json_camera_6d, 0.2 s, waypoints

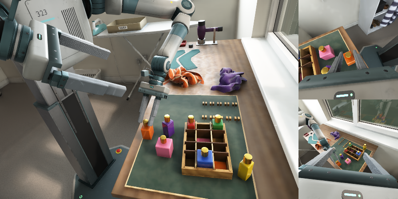R -89 -67 433, 75 17 64, 36 70 -62, 128. L -17 96 820, -26 97 -1, -82 -21 52, 42. Camera 636, -15 -81 -56
{"right": {"position": [-0.089, -0.067, 0.433], "rotation": [0.546, -0.696, -0.467, 0.365, 0.699, -0.615], "gripper": 0.128}, "left": {"position": [-0.017, 0.096, 0.820], "rotation": [-0.504, -0.145, -0.851, -0.824, -0.215, 0.524], "gripper": 0.042}}

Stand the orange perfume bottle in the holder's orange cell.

{"right": {"position": [-0.089, -0.067, 0.433], "rotation": [0.545, -0.697, -0.467, 0.365, 0.698, -0.616], "gripper": 0.128}, "left": {"position": [-0.016, 0.100, 0.823], "rotation": [-0.495, -0.144, -0.857, -0.830, -0.214, 0.515], "gripper": 0.002}}
